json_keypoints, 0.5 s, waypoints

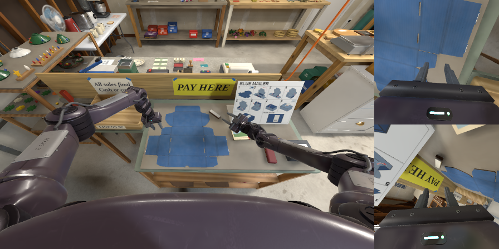R 636 -260 125, 78 52 -34, -62 58 -53, 40. L 581 194 84, -2 -18 -98, -8 98 -18, 40. Base. Head 0 55. Camera 131 -2 772, 57 0 -82, 0 -100 0
{"right": {"points": [542.5, -321.9, 166.2, 654.8, -276.8, 140.9, 618.1, -242.4, 109.1]}, "left": {"points": [584.2, 215.1, 201.9, 578.8, 223.2, 78.5, 583.8, 164.1, 89.2]}, "base": [0.0, 0.0, 0.000], "head": [0.000, 0.961]}

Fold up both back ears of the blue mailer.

{"right": {"points": [548.1, -260.9, 191.8, 631.8, -260.7, 100.8, 602.7, -209.3, 93.7]}, "left": {"points": [591.8, 185.7, 196.5, 592.1, 203.3, 74.0, 591.9, 143.4, 80.2]}, "base": [0.0, 0.2, 0.000]}
